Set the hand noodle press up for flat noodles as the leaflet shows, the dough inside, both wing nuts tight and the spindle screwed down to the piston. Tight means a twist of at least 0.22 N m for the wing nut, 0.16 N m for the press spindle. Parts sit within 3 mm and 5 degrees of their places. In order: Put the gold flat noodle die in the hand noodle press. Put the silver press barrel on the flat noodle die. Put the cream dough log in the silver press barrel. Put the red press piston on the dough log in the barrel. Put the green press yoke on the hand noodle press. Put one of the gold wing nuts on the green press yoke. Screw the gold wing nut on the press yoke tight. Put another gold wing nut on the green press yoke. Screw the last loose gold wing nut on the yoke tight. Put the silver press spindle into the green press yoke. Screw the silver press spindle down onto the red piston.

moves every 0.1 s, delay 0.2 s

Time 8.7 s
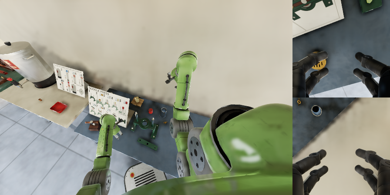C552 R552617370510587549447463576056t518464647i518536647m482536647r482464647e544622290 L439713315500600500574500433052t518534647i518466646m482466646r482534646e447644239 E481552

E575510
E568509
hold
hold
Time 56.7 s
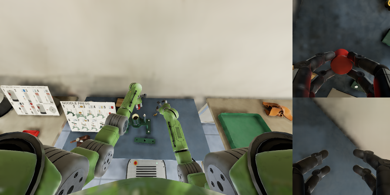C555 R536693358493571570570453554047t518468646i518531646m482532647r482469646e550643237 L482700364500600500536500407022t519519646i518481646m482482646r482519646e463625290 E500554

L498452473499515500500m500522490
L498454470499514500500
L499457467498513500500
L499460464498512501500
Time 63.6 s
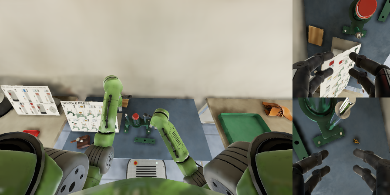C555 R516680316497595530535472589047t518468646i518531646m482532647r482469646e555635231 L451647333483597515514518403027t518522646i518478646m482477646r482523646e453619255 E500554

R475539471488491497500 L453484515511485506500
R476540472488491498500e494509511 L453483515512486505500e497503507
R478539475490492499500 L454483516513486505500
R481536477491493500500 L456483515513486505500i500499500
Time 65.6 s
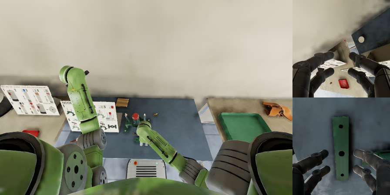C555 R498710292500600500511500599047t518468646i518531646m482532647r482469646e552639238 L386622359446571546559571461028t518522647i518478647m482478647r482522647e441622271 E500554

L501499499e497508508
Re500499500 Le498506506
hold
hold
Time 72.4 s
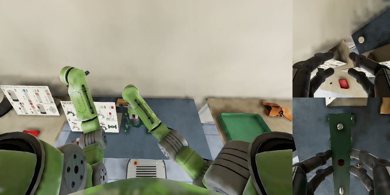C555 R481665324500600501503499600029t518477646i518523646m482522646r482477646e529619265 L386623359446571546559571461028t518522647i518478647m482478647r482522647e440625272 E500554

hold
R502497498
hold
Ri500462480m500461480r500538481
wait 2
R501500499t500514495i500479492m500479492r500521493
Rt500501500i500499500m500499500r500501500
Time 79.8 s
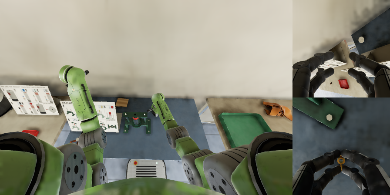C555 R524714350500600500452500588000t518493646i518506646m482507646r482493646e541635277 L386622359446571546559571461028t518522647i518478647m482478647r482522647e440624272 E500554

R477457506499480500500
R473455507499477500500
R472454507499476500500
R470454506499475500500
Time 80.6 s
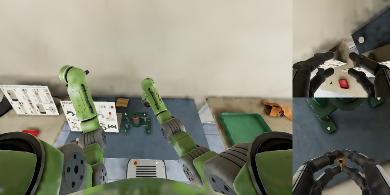C555 R504680355501600500412500547000t518493646i518506646m482507646r482494646e533624282 L386622359446571546559571461028t518522647i518478647m482478647r482522647e440624272 E500554

R463464484499474501500
R462466483499474501500
R462467483499474500500
R465470479499474500500
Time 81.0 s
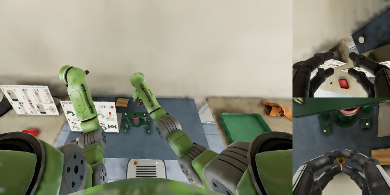C555 R488665350500600500401500512000t518493646i518506646m482507646r482494646e526617283 L386622359446571546559571461028t518522647i518478647m482478647r482522647e440624272 E500554

R468474474500474500500
R472483466500474500500
R476489461500475500500
R482496461499478500500
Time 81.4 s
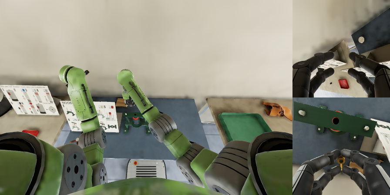C555 R474654341500600500403501475000t518493646i518506646m482507646r482494646e519611281 L386622359446571546559571461028t518522647i518478647m482478647r482522647e441624272 E500554

R486501466499482501500e499501483
R491505477499488500500
R496506487499493500500
R499505494
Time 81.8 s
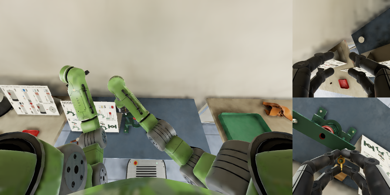C555 R466654327500600500415500448000t518493646i518506646m482507646r482494646e517612274 L386622359446571546559571461028t518522647i518478647m482478647r482522647e441624272 E500554

hold
hold
hold
hold
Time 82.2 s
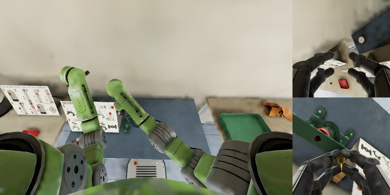C555 R465655325500600500417500444000t518493646i518506646m482507646r482494646e517613272 L386623359446571546559571461028t518522647i518478647m482478647r482522647e441624272 E500554

hold
hold
R502499499
hold
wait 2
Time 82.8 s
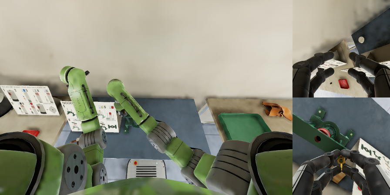C555 R465655325500600500417500444000t518493646i518506646m482507646r482494646e517613272 L386623359446571546559571461028t518522647i518478647m482478647r482522647e441624272 E500554

R501500498
R501501498
R501503498
R501504499
R501504499501500501500
R501504499
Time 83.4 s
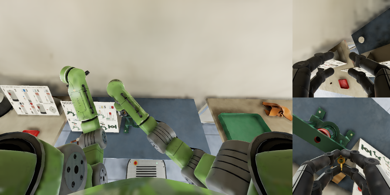C555 R465656325500600500417500444000t518493646i518506646m482507646r482494646e517614272 L386623359446571546559571461028t518522647i518478647m482478647r482522647e441624272 E500554

R502504499
R501503499
R501502499
hold
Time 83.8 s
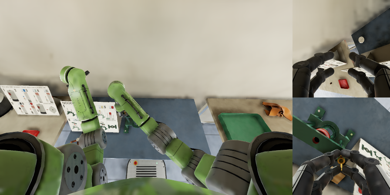C555 R465658325500600500417500444000t518493646i518506646m482507646r482494646e518616271 L386623359446571546559571461028t518522647i518478647m482478647r482522647e441624272 E500554

hold
R501499499500503500500
R501500499500520500500
R501501499500538500500
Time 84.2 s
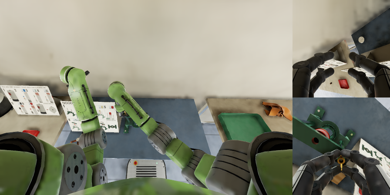C555 R465659325500600500417500444000t518493646i518506646m482507646r482494646e518616271 L386623359446571546559571461028t518522647i518478647m482478647r482522647e441624272 E500554

R501502499500548500500
R501502499500550500500
R502502499500551500500
R502502499500551500500
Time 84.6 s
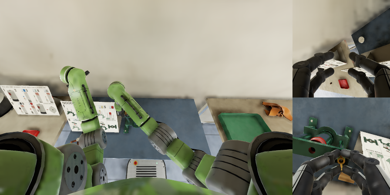C555 R465659325500600500401500485000t518492646i518506646m482507646r482494646e518613271 L386623359446570546559571461028t518522647i518478647m482478647r482522647e441624272 E500554

R502502499500551500500
R502502499500551500500
R502502499500551500500
R502502499500551500500
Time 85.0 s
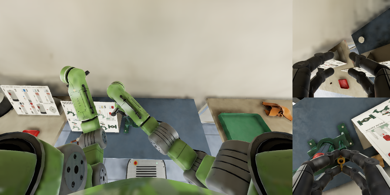C555 R465659325500600501416500554000t518493646i518506646m482507646r482494646e519609271 L386623360446571546559571461028t518522647i518478647m482478647r482522647e441624272 E500554

R503502499500551500500
R503502499500551500500
R503502499500550500500
R503502498500551500500
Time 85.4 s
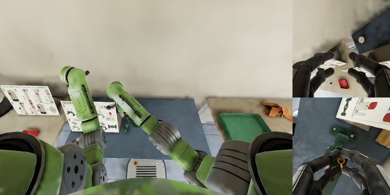C555 R465659325500600500473500596000t518493646i518506646m482507646r482494646e519605270 L386623359446571546559571461028t518522647i518478647m482478647r482522647e441624272 E500554

R503502498500551500500
R503502498500551500500
R502501498500550500500
R502502498500547500500
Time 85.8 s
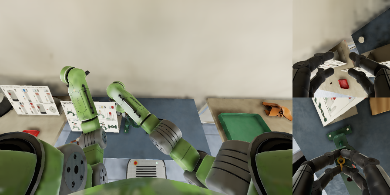C555 R465659325500600500544500590000t518492646i518506646m482507646r482494646e520600270 L387623359446571546559571461028t518522647i518478647m482478647r482522647e441624272 E500554

R502502498500531500500
hold
hold
hold
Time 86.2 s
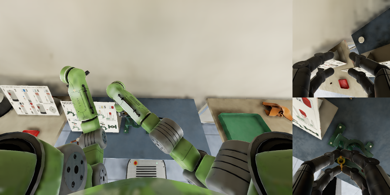C555 R465659325500600500587500548000t518492646i518506646m482507646r482494646e519597270 L386623359446571546559571461028t518522647i518478647m482478647r482522647e441624272 E500554

R501499499500500500500t500510495i500484492m500484492r500516492
Rt500499500i500499500m500499500r500501500
Ri500501500m500501500r500499500
Rt500499500i500501500m500501500r500499500
Rt500499499i500502499m500501499r500499499
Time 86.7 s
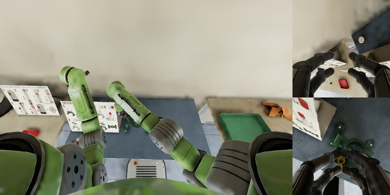C555 R465659325500600500589500546000t518491646i518507646m482508647r482492647e519597270 L386623359446571546559571461028t518522647i518478647m482478647r482522647e441624272 E500554

Rt500498499i500502499m500502499r500498499
Rt500493500i500508500m500507500r500492500
Rt500494501m500507500
Rt500496501
Rm500502500
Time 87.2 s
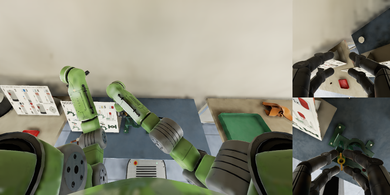C555 R465659325500600500588500547011t518486646i518512646m482513646r482487646e519597270 L386623359446571546559571461028t518522647i518478647m482478647r482522647e441624272 E500554

R502497498
R503493498500500501500
R504490499500500505500e508505497 Le500499501
R506487500501500509500
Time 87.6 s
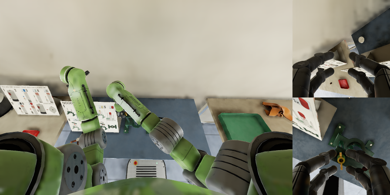C555 R465659325500600500588500547017t518483646i518516646m482517646r482483647e519597270 L386623359446571546559571461028t518522647i518478647m482478647r482522647e441624272 E500554

R510487501502500513500
R511488502502500516500
R511492501502500516500
R509495501502500514500
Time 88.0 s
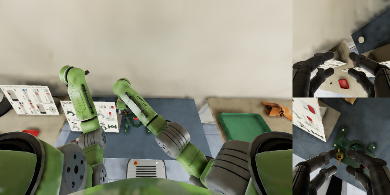C555 R467653325486599502588511547017t518483646i518517646m482517646r482483647e525599267 L387622359446571546559571461028t518522647i518478647m482478647r482522647e441623271 E500554

R506497501501500509500
hold
hold
R500500499500500500500
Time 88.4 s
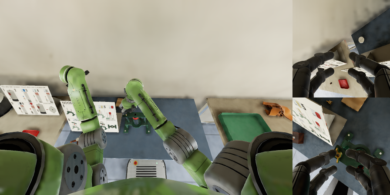C555 R469651327470595505585525547017t518483646i518517646m482517646r482483647e533606263 L386622359446570546559571461028t518522647i518478647m482478647r482522647e440623272 E500554

hold
Rt500503501i500500501m500499501r500501501
Rt500516501i500498503m500495502r500500504
Rt500536496i500497507m500498508r500505507
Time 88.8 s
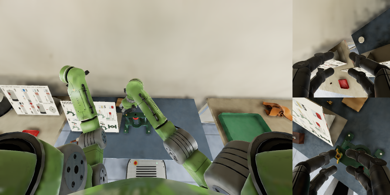C555 R469651326470595504585525547017t518484646i518517646m482517646r482483647e533606262 L386622359446571546559571461028t518522647i518478647m482478647r482522647e441623272 E500554

Rt500549486i500498508m500499509r500505507
R501499499t500541483i500493505m500494505r500507504
Rt500526486i500490501m500494501r500506501
Rt500516489i500484499m500495500r500505500
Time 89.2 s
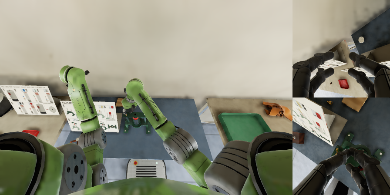C555 R469651326470595504585525547000t518518645i518526656m482517655r482485655e533606262 L386622359446571546559571461028t518522647i518478647m482478647r482522647e440623272 E500554

Rt499508494i500490499m500497499r500504499
Rt495503496i500477491m500489491r500511490
Rt488491500i500476475m500495476r500507476
Rt486483501i500479458m500499460r500499461
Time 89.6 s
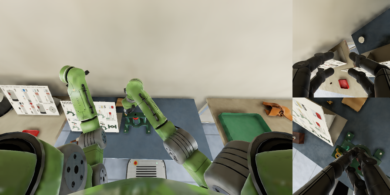C555 R469651326470595504585525547000t518521645i518530657m482509655r482492654e533606262 L386622359446571546559571461028t518522647i518478647m482478647r482522647e441623272 E500554

Rt489482501i500488457m500504460r500494461
Rt496490500i500498471m500504476r500495477
Rt496493500i500504492m500504489
Ri500502497m500503496r500497496
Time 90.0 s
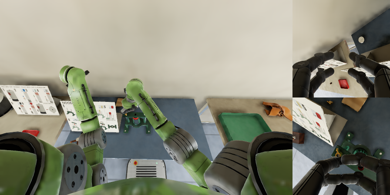C555 R469651326470595504585525547000t503503646i518509615m482508615r482492614e533606262 L386622359446571546559571461028t518522647i518478647m482478647r482522647e441623272 E500554

hold
R501502499i500500497
R502507500
R502512501t500500501
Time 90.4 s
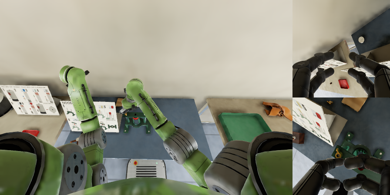C555 R469651326470595504585525547000t500499646i518512610m482511608r482489608e533606262 L386622359446571546559571461028t518522647i518478647m482478647r482522647e440623272 E500554

R502515501t500501501i500499499
R502514500m500499500
R502510499t501502500
R502506494t500501500
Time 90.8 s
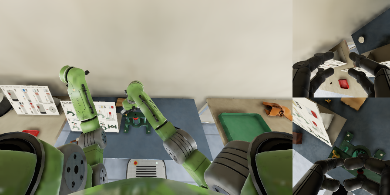C555 R470656327470595504585525547000t500499647i518512608m482512608r482488608e533608262 L386622359446571546559571461028t518522647i518478647m482478647r482522647e441623272 E500554

R503502487
R500500482
R493499481
R486499486
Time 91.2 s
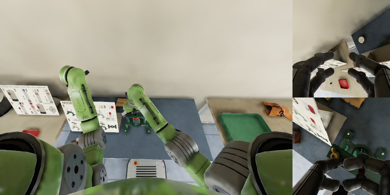C555 R470659324470595504585525547000t500500647i518511608m482511608r482488608e534610260 L386622359446571546559571461028t518522647i518478647m482478647r482522647e441623271 E500554

R481500493t500497501
R480500503t500496502
R483500511t500495502
R490500517
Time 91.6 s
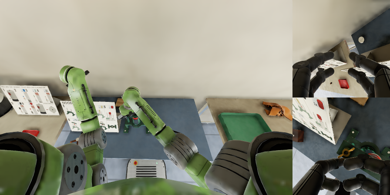C555 R464659320470595504585525547000t500503646i518511608m482511608r482488608e533609259 L386622360446570546559571461028t518522647i518478647m482478647r482522647e440623272 E500554

R499500519t501497501
R508499517501500501500
R516499513t501501500
R521499506
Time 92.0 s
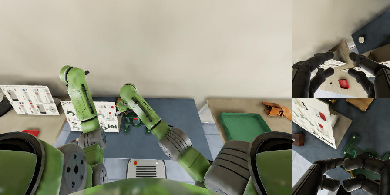C555 R461659327470595504585525547000t500496648i518511608m482511608r482488608e529608265 L386622360446571546559571461028t518522647i518478647m482478647r482522647e441623272 E500554

R522499498t501504499
R519500489t501505498
R513500483t500506497
R505500479t499507497
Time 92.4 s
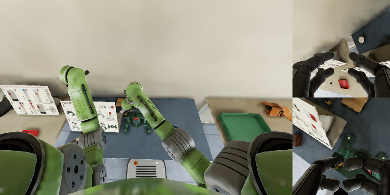C555 R468659329469595505584525548000t501495649i518511608m482511608r482488608e532609264 L386622359446571546559571461028t518522647i518478647m482478647r482522647e441623272 E500554

R497500478
R489500482t498502499
R483500489t498499500
R480501498t498496501
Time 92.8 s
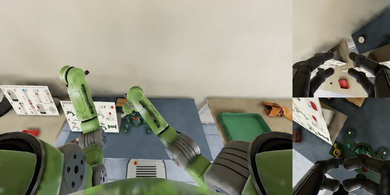C555 R469659321469595505584525548000t501505645i518511608m482511608r482488608e535609258 L386622359446571546559571461028t518522647i518478647m482478647r482522647e440623271 E500554

R481500507
R486500514t499497501
R494499519t500497501
R503499519t500496502
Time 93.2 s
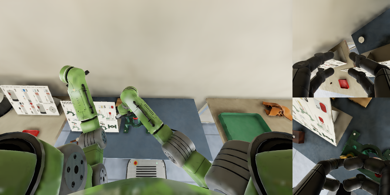C555 R461659322470595505584525548000t499503645i518511608m482511608r482488608e531609261 L386622360446570546559571461028t518522647i518478647m482478647r482522647e440623272 E500554

R512499516t500500501
R519500509t501500500
R522500502t501498500
R519500497
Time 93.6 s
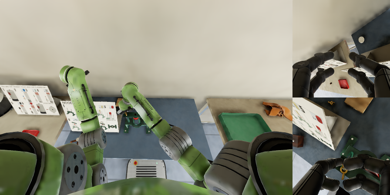C555 R463659329469595504584525548000t499497648i518511608m482511608r482488608e530608265 L387622359446571546559571461028t518522647i518478647m482478647r482522647e441623272 E500554

Rt501504498
Rt500504498
Rt500507497
Rt499504498
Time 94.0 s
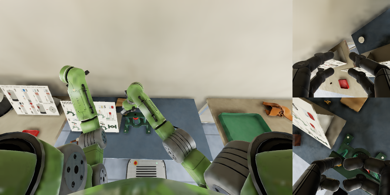C555 R469659329469595505584525548001t501495648i518511608m482511608r482488608e533609263 L386622359446571546559571461028t518522647i518478647m482478647r482522647e441623272 E500554

R504499495
R508499488t499504499e506507492 Le500499501
R507499481t499506498e507512488 Le500498501
R501500478
